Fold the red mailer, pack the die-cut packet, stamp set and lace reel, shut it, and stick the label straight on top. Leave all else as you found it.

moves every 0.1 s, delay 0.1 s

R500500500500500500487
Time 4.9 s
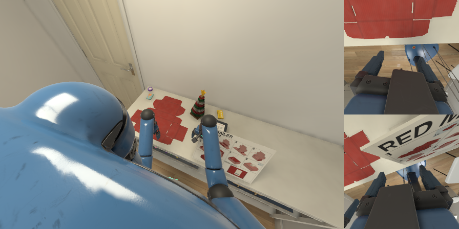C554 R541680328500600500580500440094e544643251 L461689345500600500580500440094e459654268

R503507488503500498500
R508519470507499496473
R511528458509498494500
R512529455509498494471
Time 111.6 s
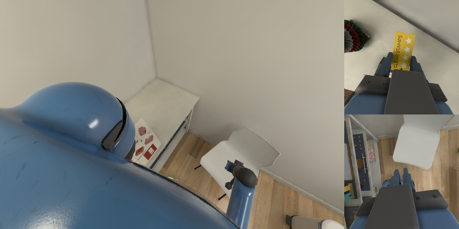C554 R586687291520589540587502452013e540653197 L334683349487599504529500596050e409632305

R510497491500500505496 L516447496502500509500
R511496491500500505500 L527453497501500512500
R511496491500500505500 L536462499499500514500
R511497491500501505500 L545472500497499515500
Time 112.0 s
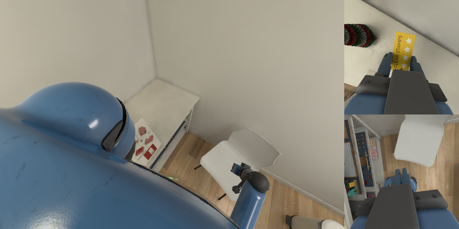C554 R590686287513590541587509452007e540654199 L341660348473596507530501596050e416637303

R510497492500501505493 L551480501497499516500
R510497492499500505500 L552482499498500516500
R510497491499500505500 L551479496500502516500
R510496490500500506500 L551477494503503514500
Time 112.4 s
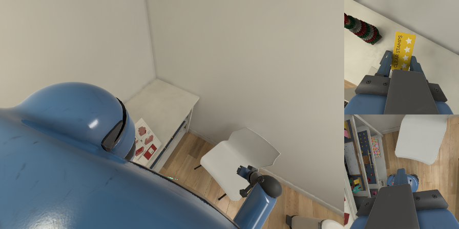C554 R594684283506591540586516451000e540654202 L361650348451587504528511595050e434647299

R509496491500500505500 L551476492504504513500
R506497495500500503500 L550478491503507511500
R502499498 L551483493502510508500
L551501500497513504500
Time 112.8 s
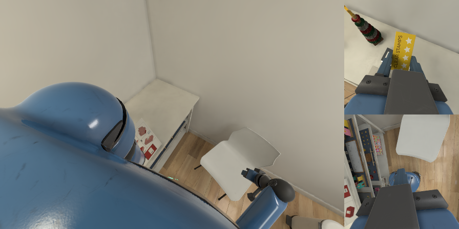C554 R598683280500592540585522451000e542654205 L384640345436576512532513594050e450652289

L550518507491516502500
L551516515491516503500
L552505520496515505500
L550494522504511508500
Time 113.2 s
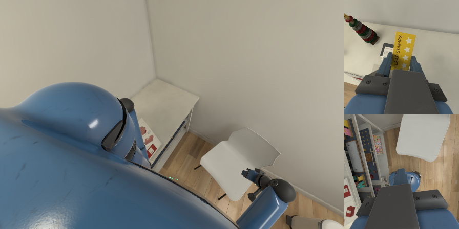C554 R598683280500592540584522451000e542654205 L406643347435573520550523583050e458654279

L546487523512508511500
L547490522515511511500
L551496521516517508500
L555504515513522504500
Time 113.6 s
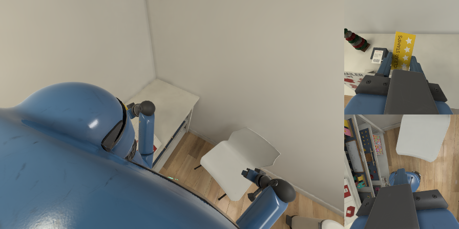C554 R598683280500592540584522451000e542654205 L427640357429559539560521578050e459654272

L559510508510524502500
L560515501508525500500
L560518496506525498500
R500500500 L558521490504525497500
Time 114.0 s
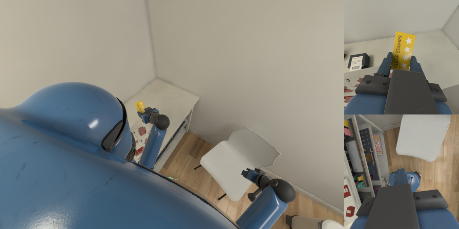C554 R598683280500592540584522451000e542654205 L452643361446548569582512556050e451653258

L556524486503525496500
L551529482501524497500
L548534478500524499500
L546535475501524499500
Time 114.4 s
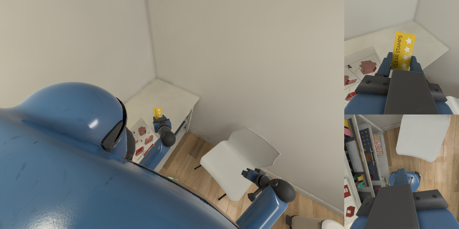C554 R598683280499592540584522451000e542654205 L476654355475546585597507524050e437648250

L545534472502525498500
L543531469503526497500
L542527467504526497500
L540524466504527496500
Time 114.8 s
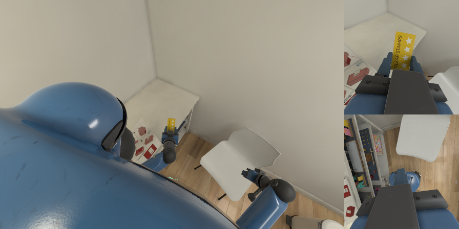C554 R598683280499592540584522451000e542654205 L496668343508543590599504489050e421643252

L538522464504527496500
L534520461504527496500
L530518462503525496500
L517512475501516498500
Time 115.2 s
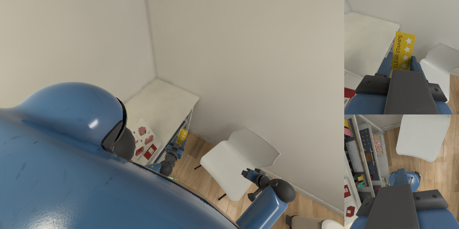C554 R598683280499592540584522451000e542654205 L512677327545536582588501452050e410638261

L506504490
hold
hold
hold
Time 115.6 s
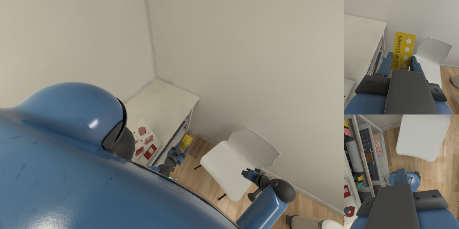C554 R598683280500592540584522451000e542654205 L516680321556534575580500440050e408637265

L500500500
R499500500 L500500501
hold
hold
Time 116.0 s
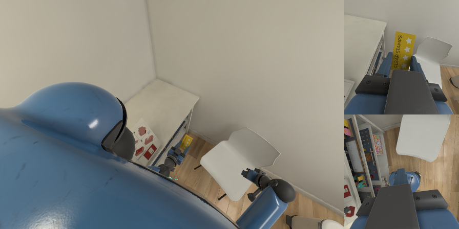C554 R598683280499592540584522451000e542654205 L516680321556534575580500440050e408637264

hold
B497500504
B490497514
R499499499 B480494527
B469490541
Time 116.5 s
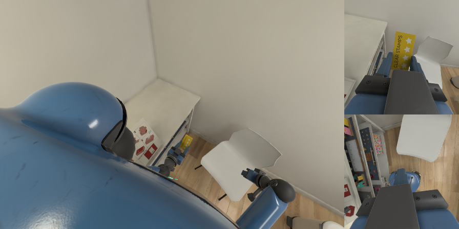C554 R597683279499592540584522451000e541654204 L516681321556535575580500440050e407637263

B460487553
B454484562
B450482568
B448481571
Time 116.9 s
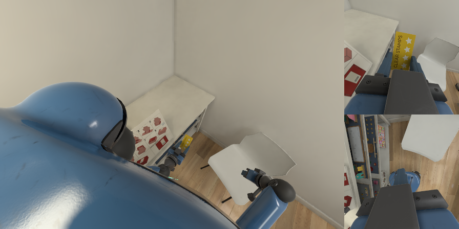C554 R598683279499592540584522451000e542654204 L516680321556535575580500440050e408637263

B448481572
B451482569
B456483563
B462486554
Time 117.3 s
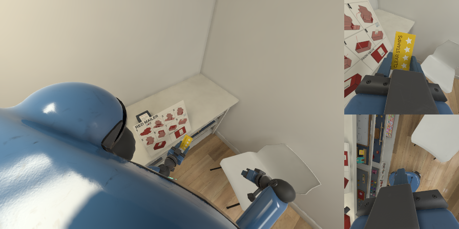C554 R598683280500592540584522451000e542654204 L516680321556534575580500440050e407637260

B469489544
B478493530
B488497516
B497501507
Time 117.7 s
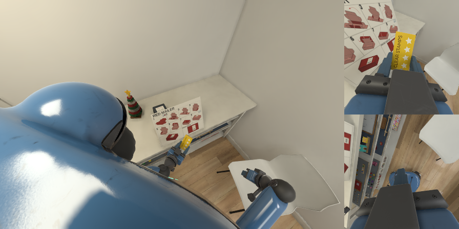C553 R598683280500591540585522451000e543654206 L517680322556534575580500440050e408638266

B499505508
B497511517
B494516527
B492521536
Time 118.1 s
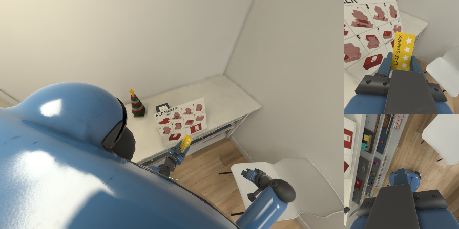C554 R597684279499592540584522451000e540654204 L516680321556535575580500440050e406637264

B490525544
B489529551
B487533558
B486537564
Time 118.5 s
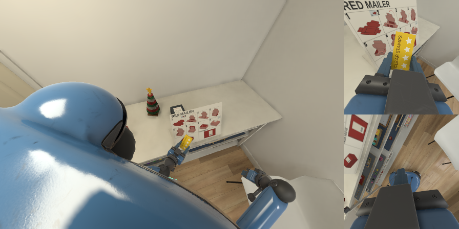C554 R598683280499592540584522451000e542654205 L516680321556534575580500440050e408638265

L500500501 B485539569
B484541574
B483543577
B482544579
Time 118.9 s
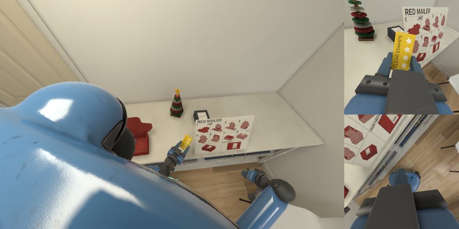C554 R597683279499592540584522451000e541654204 L516680321556535575580500440050e407637263

B481544579
B482544579
B483544578
B483543577
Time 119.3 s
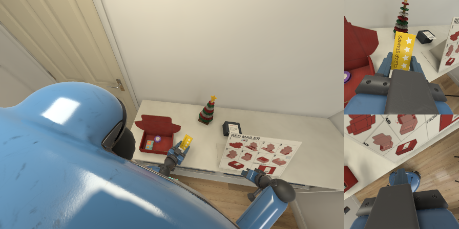C554 R598683279500592540584522451000e542654204 L516680321556535575580500440050e408637263

B483541573
B485538568
B487535563
B488532557
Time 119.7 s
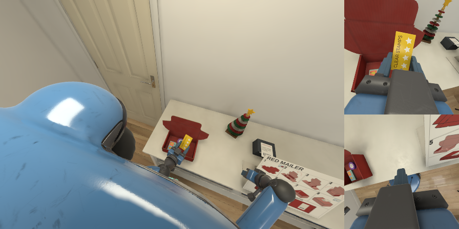C554 R598683279500592540584522451000e542654204 L516680321556535575580500440050e408637263

B489528550
B491523542
B494519533
B496514525
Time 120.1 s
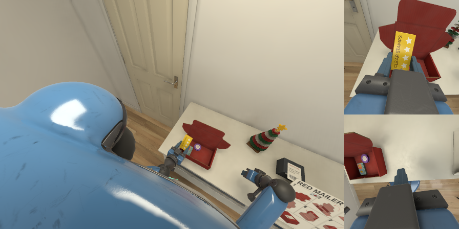C554 R598683280500592540585522451000e543654204 L517680321556534575580500440050e408637263

B497509516
hold
hold
hold
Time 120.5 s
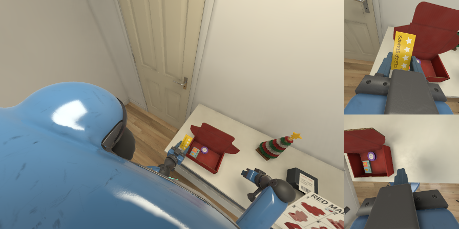C554 R598683279500592540585522451000e543654204 L517680321556534575580500440050e409637263

hold
hold
hold
L520508497492499506500
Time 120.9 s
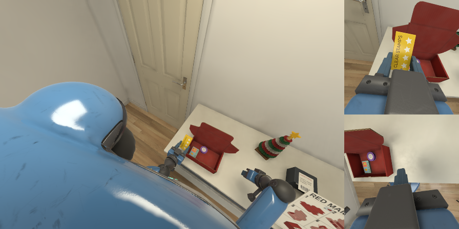C554 R597683280499592540584522451000e541654205 L516680322556534575580500440050e407638264

L542516492483498512500
L554519487479498514500
L555520485478499515500
L554519485478499515500
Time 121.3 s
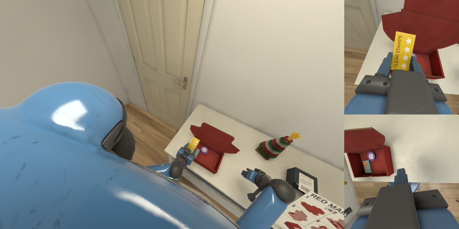C554 R598683280500592540585522451000e543654205 L531686318548556568582499442050e425647268

L552518486478499515500
L550518486478499515500
L548520486479499514500
L538531489484498511500
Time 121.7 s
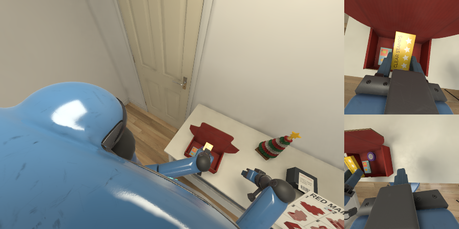C554 R598683280500592540584522451000e542654205 L557696311528587541583500444050e466654274

L526543492489499507500
L513552495494500503500
L503554498
L498541499
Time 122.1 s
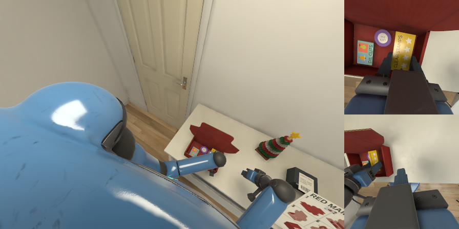C554 R597683280499592540584522451000e541654205 L567713308518594529583501445050e477652276

L498523499500500499510
L498510500500500499508
hold
L500501500
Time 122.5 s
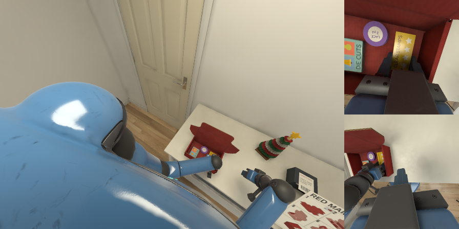C554 R598683280500592540584522451000e542654205 L567725308519594528584500445050e479652277

hold
hold
hold
hold
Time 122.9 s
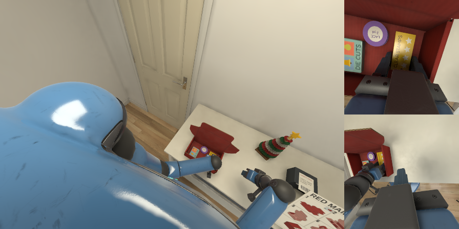C554 R598683280500592540584522451000e542654205 L567725308519594528584500445058e479652277

hold
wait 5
R488514503498502497510 L500473499500500500496
R475529506496504494522 L500448500
R469533505496503492500 L496440502
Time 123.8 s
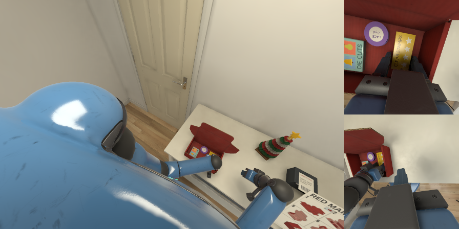C554 R596686280501592539584520450000e540654203 L566721308519594528584500445058e478652276

R470530507496502491523 L488444507499499501500
R474525517497501492500 L476459520498499501500
R479519529498501493505 L464475533497499501494
R481513538499501495500 L456483537496500501500
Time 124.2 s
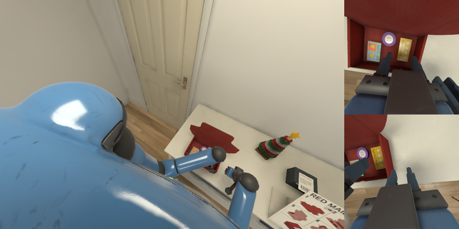C554 R584699285514593533584506446029e539653196 L562698312519594527584499446054e474653277

R481507538499501496500 L453484535496500500500
R488503523 L450483530497500499500
R496500507 L449480526498500498494
L449478523499501497500
